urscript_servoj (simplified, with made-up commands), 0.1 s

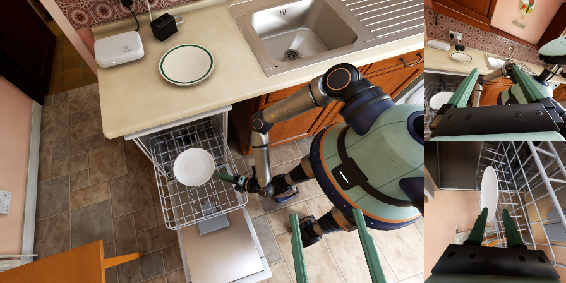R joints 45 19 -108 74 -1 -99 47, 451 -249 130, 61 -67 -43, -29 31 -91, 33. L joints 78 28 -29 80 -39 87 -14, 393 66 775, -40 -92 -7, -84 33 43, 80. Torso joints 334. Camera 553 44 1148, -12 -43 -90, -93 38 -6
right: servoj([0.7782, 0.3240, -1.8772, 1.2863, -0.0101, -1.7220, 0.8289])
right: rq_move(148)
left: servoj([1.3669, 0.4892, -0.5116, 1.3982, -0.6749, 1.5229, -0.2491])
left: rq_move(0)
set_torso([0.334])

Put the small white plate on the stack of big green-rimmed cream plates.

right: servoj([0.7777, 0.3294, -1.8707, 1.2079, -0.0106, -1.6339, 0.8234])
